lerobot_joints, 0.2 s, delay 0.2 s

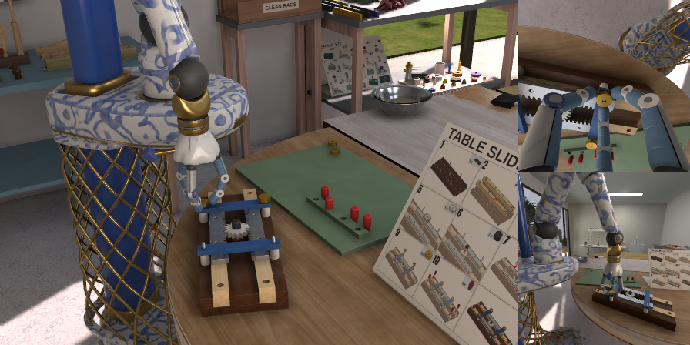R joints 71 37 25 126 -37 25 -121, 303 -273 846, 1 0 -100, -26 97 0, 28, tips 0 -22 146, 18 11 147, -19 11 147. Torso joints 569. Base. Camera 937 -1207 1426, -43 80 -42, 89 45 -4
{"j1.pos": 70.7, "j2.pos": 37.0, "j3.pos": 25.4, "j4.pos": 125.6, "j5.pos": -37.0, "j6.pos": 24.6, "j7.pos": -120.6, "grip.pos": 19, "thumb_x.pos": 0.0, "thumb_y.pos": -22.5, "thumb_z.pos": 146.4, "index_x.pos": 18.3, "index_y.pos": 10.6, "index_z.pos": 146.8, "middle_x.pos": -18.7, "middle_y.pos": 10.9, "middle_z.pos": 147.0, "t1.pos": 569.5, "forward.pos": 0.0, "left.pos": 0.0, "turn_left.pos": 0.0}

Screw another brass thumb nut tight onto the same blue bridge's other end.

{"j1.pos": 66.5, "j2.pos": 36.1, "j3.pos": 20.2, "j4.pos": 125.6, "j5.pos": -29.4, "j6.pos": 23.0, "j7.pos": -103.9, "grip.pos": 13, "thumb_x.pos": 0.0, "thumb_y.pos": -15.7, "thumb_z.pos": 146.5, "index_x.pos": 13.1, "index_y.pos": 7.7, "index_z.pos": 146.5, "middle_x.pos": -17.2, "middle_y.pos": 10.5, "middle_z.pos": 147.1, "t1.pos": 569.5, "forward.pos": 0.0, "left.pos": 0.0, "turn_left.pos": 0.0}
